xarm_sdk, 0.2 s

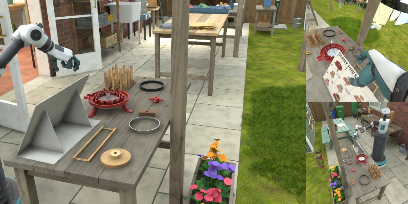R 524 -406 1098, 10 36 -93, 97 -25 0, 60, tips 15 9 124, 24 84 125, 6 84 125, -10 40 66, -21 39 59. Base. Camera 258 -1771 1509, 42 81 -40, 89 -46 -1
arm.set_servo_cartesian([523.8, -405.6, 1098.3, 179.8, -22.2, 75.4])
arm.set_gripper_position(530)
arm.move_thumb(15.4, 9.2, 124.1)
arm.move_index(24.2, 84.1, 125.3)
arm.move_middle(5.9, 84.1, 125.4)
arm.move_ring(-9.9, 40.1, 65.9)
arm.move_little(-21.3, 38.8, 59.4)
base.move(0.0, 0.0, 0.0)

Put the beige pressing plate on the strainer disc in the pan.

arm.set_servo_cartesian([524.1, -405.9, 1098.2, 179.8, -22.3, 75.4])
arm.set_gripper_position(535)
arm.move_thumb(15.5, 9.3, 124.2)
arm.move_index(24.2, 84.9, 125.2)
arm.move_middle(5.9, 84.3, 125.4)
arm.move_ring(-9.9, 40.2, 66.1)
arm.move_little(-21.0, 38.9, 59.0)
base.move(-21.8, -36.2, 2.9)
